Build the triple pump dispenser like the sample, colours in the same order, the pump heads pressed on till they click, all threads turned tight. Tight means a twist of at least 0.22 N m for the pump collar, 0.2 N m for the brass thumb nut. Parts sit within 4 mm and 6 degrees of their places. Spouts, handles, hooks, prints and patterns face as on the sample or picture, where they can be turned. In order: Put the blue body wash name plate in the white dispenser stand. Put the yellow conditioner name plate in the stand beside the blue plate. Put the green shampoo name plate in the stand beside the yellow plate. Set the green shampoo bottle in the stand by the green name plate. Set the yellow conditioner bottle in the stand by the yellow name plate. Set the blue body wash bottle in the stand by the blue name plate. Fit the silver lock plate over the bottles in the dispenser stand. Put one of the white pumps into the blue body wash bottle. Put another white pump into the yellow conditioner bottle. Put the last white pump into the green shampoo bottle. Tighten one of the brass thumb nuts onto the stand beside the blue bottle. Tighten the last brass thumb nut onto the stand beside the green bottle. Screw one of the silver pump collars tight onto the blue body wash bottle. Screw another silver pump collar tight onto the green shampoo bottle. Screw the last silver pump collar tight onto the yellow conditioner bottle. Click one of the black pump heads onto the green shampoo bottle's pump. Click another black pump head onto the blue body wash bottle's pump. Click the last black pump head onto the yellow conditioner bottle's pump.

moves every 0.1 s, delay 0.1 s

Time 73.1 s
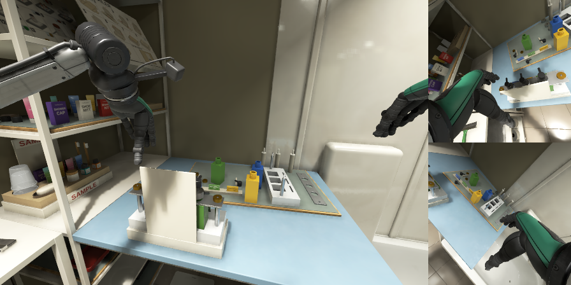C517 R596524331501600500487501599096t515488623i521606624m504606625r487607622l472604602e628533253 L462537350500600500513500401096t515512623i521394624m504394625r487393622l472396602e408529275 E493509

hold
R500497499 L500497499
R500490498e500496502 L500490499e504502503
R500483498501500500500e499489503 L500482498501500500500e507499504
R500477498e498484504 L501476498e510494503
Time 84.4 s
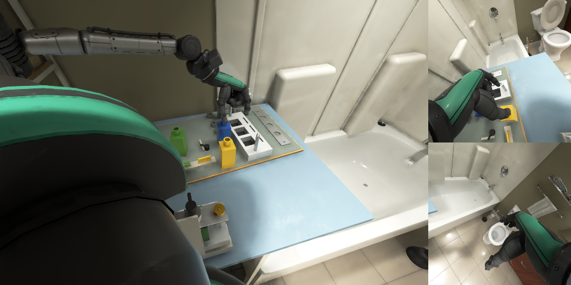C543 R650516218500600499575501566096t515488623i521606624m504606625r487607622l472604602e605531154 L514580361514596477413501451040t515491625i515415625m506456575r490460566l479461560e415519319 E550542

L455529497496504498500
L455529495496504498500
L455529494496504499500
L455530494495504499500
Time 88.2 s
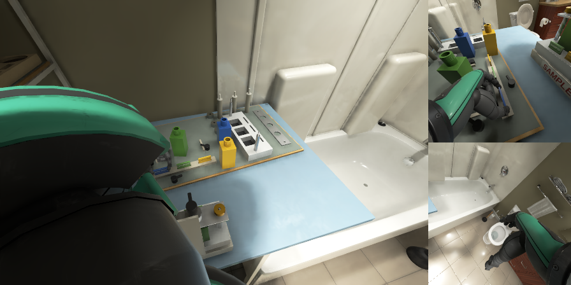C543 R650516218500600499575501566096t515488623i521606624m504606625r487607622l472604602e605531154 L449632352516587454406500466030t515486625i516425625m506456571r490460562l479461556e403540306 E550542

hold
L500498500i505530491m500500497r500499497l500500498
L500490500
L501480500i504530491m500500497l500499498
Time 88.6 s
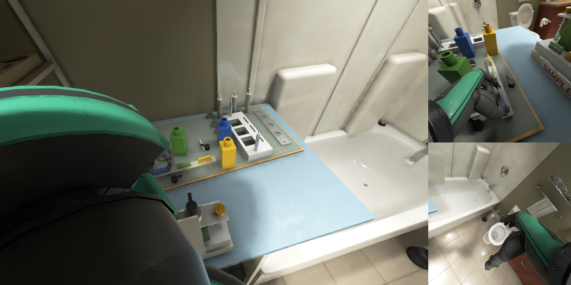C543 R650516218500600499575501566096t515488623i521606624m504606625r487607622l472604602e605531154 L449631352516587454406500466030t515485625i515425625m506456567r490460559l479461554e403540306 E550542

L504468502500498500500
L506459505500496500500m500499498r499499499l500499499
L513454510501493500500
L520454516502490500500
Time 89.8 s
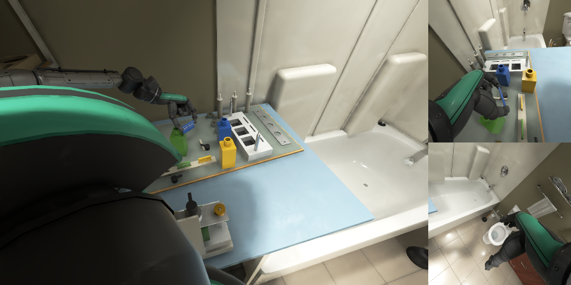C543 R650516218500600499575501566096t515488623i521606624m504606625r487607622l472604602e605531154 L478596377532592478434505425030t515485625i516425625m506455563r490457556l478458551e404527304 E550542

L534497528504482503500
L532497525503484502500e525482527
L531498523503485502500e523491525
L531498524503484503500e520506525
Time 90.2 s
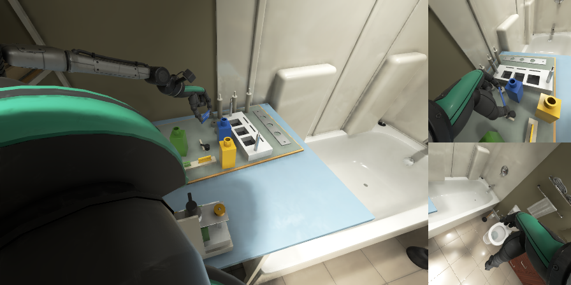C543 R650516218500600499575501566096t515488623i521606624m504606625r487607622l472604602e605531154 L493595390533594491455507411030t515485625i516425625m506455563r490457556l478458551e413519316 E550542

L532498526503484503500e517523525
L534496530504482503500e518540527
L536497532504481504500
L537497534504480505500
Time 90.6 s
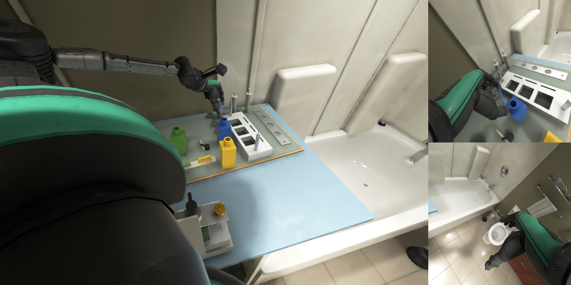C543 R650516218500600499575501566096t515488623i521606624m504606625r487607622l472604602e605531155 L508593401530595502476509403030t515485625i516425625m506455563r490457556l478458551e421528328 E550542

L538500533503480505500
L539506532503480505500t504471493e565562520
L540513530502480505500
L539523527502482505500
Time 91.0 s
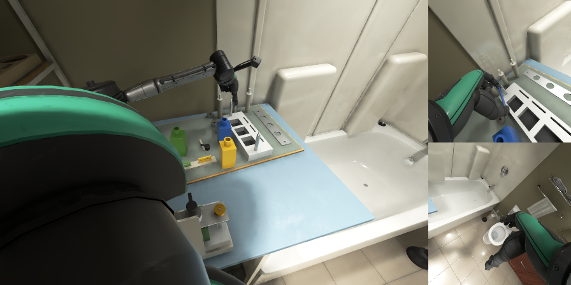C543 R650516218500600499575501566096t515488623i521606624m504606625r487607622l472604602e606531154 L523593416522597513504512401030t515485625i516425625m506455563r490457556l478458551e442558338 E550542

L534535523502485505500
L524543517502489505500
L515547510501493504500
L507540505501496502500
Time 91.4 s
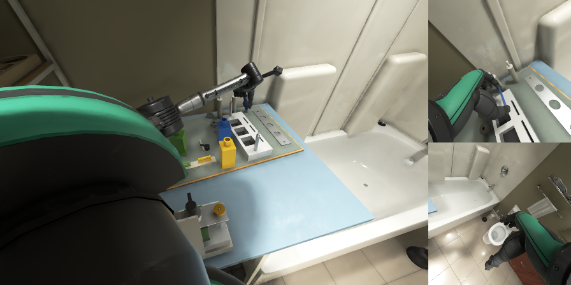C543 R650516218500600499575501566096t515488623i521606624m504606625r487607622l472604602e605531154 L536607427513597518526514404030t517485624i516425625m506455563r490457556l478458551e469568340 E550542

L502528502t500471493
L500515500
hold
L500501499
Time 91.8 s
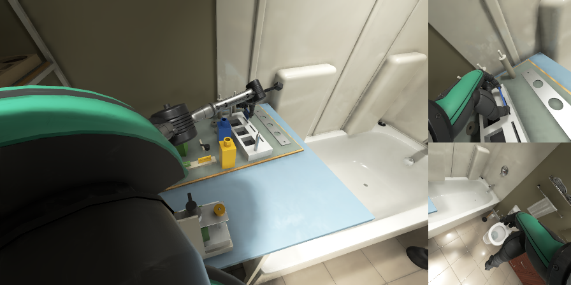C543 R650516218500600499575501566096t515488623i521606624m504606625r487607622l472604602e605531154 L538620429511598519529515405030t516485624i516425625m506455563r490457556l478458551e477571338 E550542

hold
L500500500500500501500
L500500500499499504500
L501501499499498507500
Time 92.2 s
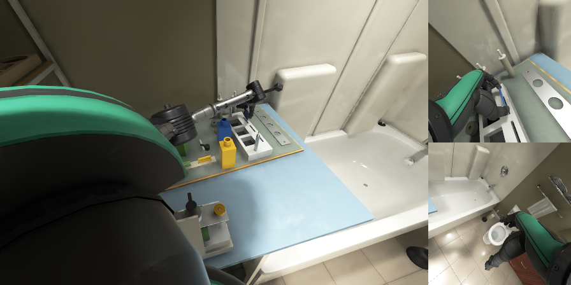C543 R650516218500600499575501566096t515488623i521606624m504606625r487607622l472604602e605531154 L538620428511598519529515405030t515485624i516425625m506455563r490457556l478458551e477571338 E550542

L501503499499498507500
L501504499499499506500
L500504500499499504500
L500504500
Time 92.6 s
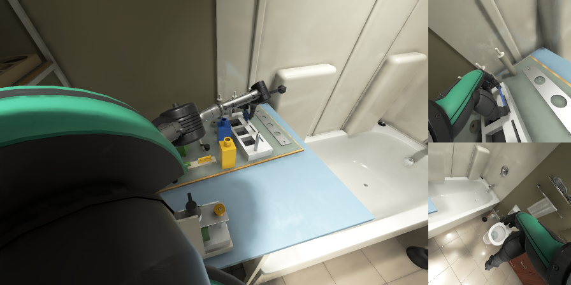C543 R650516218500600499575501566096t515488623i521606624m504606625r487607622l472604602e605531154 L538621428501598517529516406030t515485624i516425625m506455563r490457556l478458551e483570338 E550542

L501503499
L502502498
L503500497
L503500497501500499500
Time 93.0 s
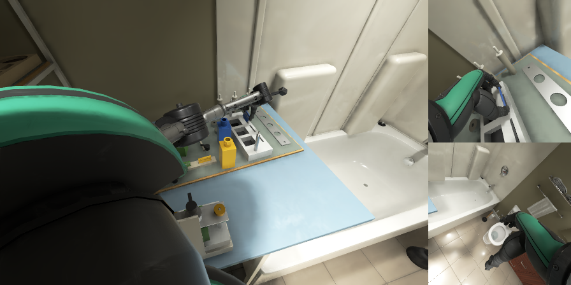C543 R650516218500600499575501566096t515488623i521606624m504606625r487607622l472604602e605531154 L539623428500599517530516406030t515485624i516425625m506455563r490457556l478458551e484570337 E550542

L501501497502500494500
L497501497503500489500
L493501496505500487500
L492500495505500486500t503471493e464506500
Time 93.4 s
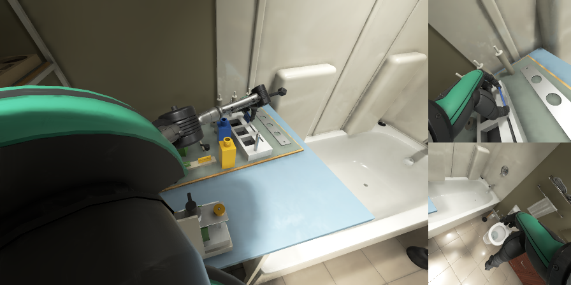C543 R650516218500600499575501566096t515488623i521606624m504606625r487607622l472604602e605531154 L540623427505598519531517406030t515485624i516425625m506455563r490457556l478458551e479572337 E550542

L492501495504500486500
L494502497502500488500
L497504499499500492500
L499505501496501496500
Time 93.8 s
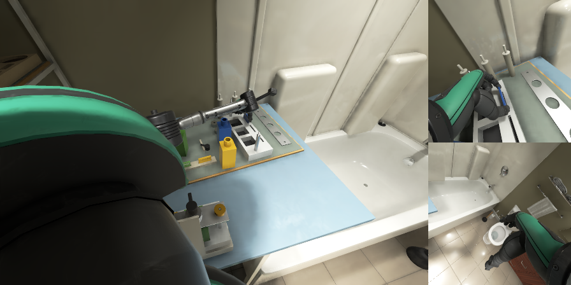C543 R650516218500600499575501566096t515488623i521606624m504606625r487607622l472604602e606531154 L537623425526593527534517408030t516485624i516424625m506455563r490457556l478458551e466575336 E550542

L498505503492501497500
L498504504490500497500
L499504503492500498500
L500502502496500499500
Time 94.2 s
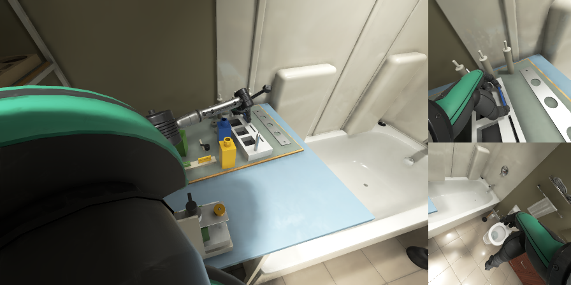C543 R650516218500600499575501566096t515488623i521606624m504606625r487607622l472604602e605531154 L536625426532593519535507406030t516485624i516424625m506455563r490457556l478458551e466574337 E550542

hold
L499500500
hold
hold
